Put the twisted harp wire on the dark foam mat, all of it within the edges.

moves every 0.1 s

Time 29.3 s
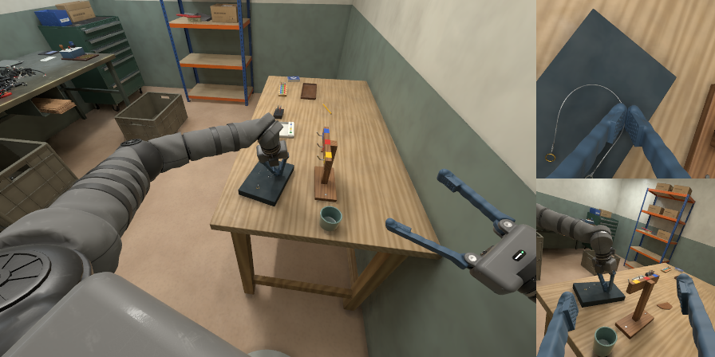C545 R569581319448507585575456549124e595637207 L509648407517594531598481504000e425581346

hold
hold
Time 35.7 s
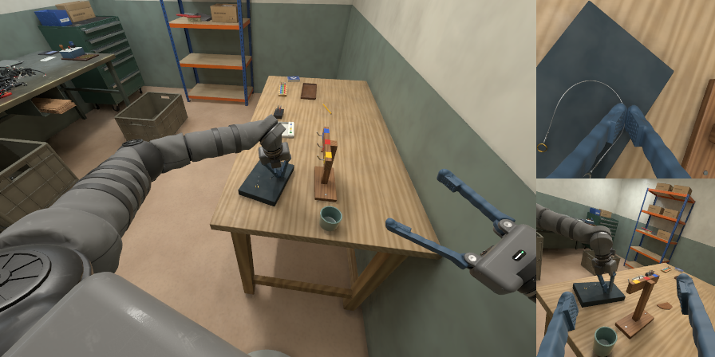C545 R569581319448507585575456549124e595637207 L511648405517594531598481504001e426582346

hold
hold
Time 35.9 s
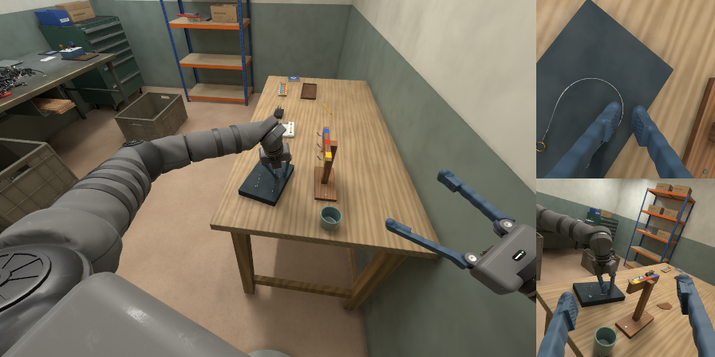C545 R569581319448507585575456549124e595637207 L511648405517594531598481504014e426582346

hold
L500498501500500500537
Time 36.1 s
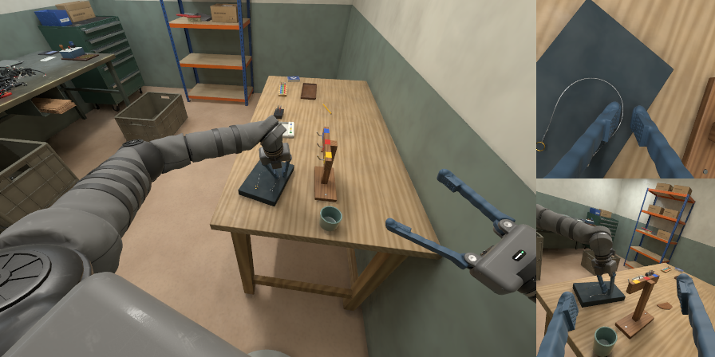C545 R569581319448507585575456549124e595637207 L511648404517594531598481504014e426582346

L500486506
L499471511
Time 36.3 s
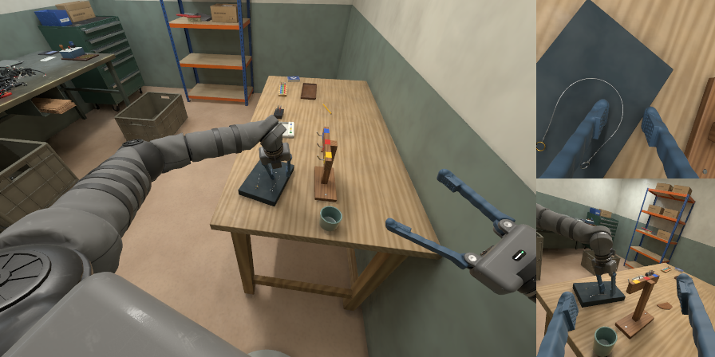C545 R569581319448507585575456549124e595637207 L511647405517594531598481504050e426581346

L499453511
L499443509
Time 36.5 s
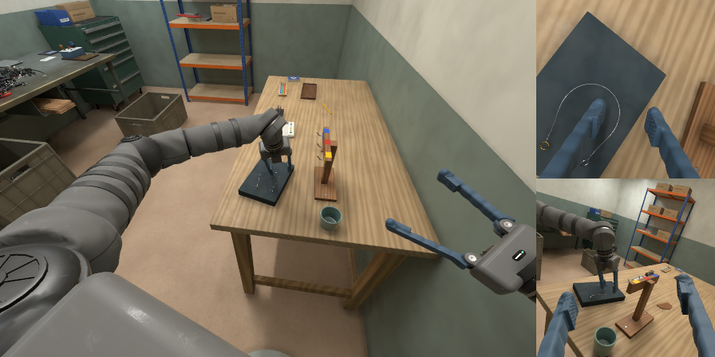C545 R569581319448507585575456549124e595637206 L511643406517594531598481504051e426578347

L500446504
L500458502
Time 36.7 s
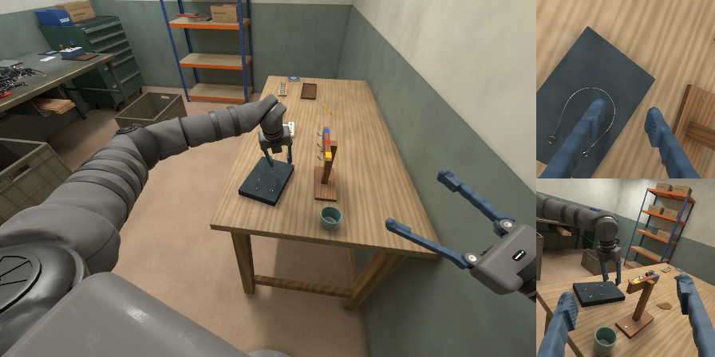C545 R569581319448507585575456549124e595637207 L511632408517594531598481504051e426573349

L499474500
hold
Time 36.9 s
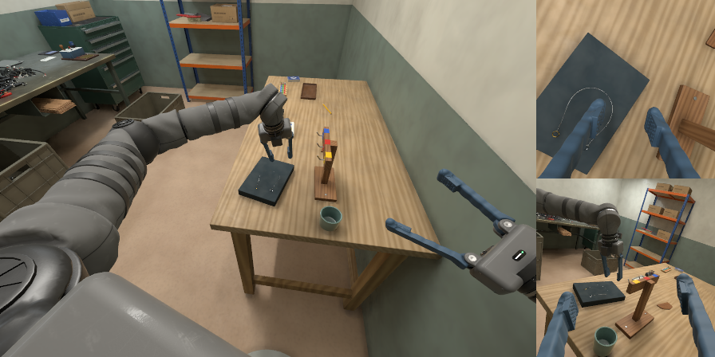C545 R569581319448507585575456549124e595637207 L511627408517594531598481504051e426570349

hold
L500499500
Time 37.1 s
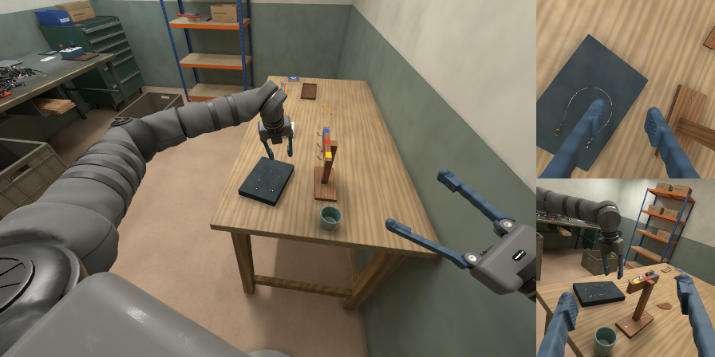C545 R569581319448507585575456549124e595637207 L511626408517594531598481504051e426570349

hold
hold
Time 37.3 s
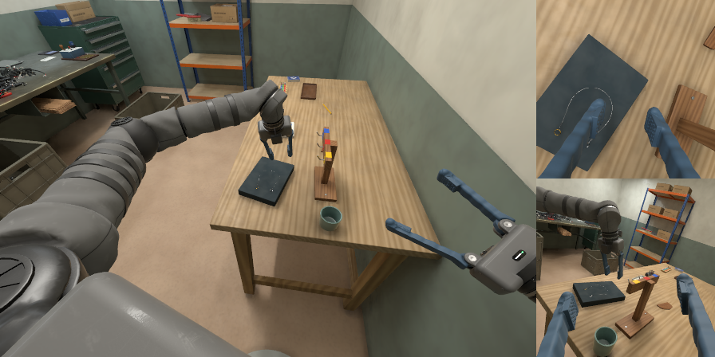C545 R569581319448507585575456549124e595637207 L511626408517594531598481504051e426570349

hold
hold
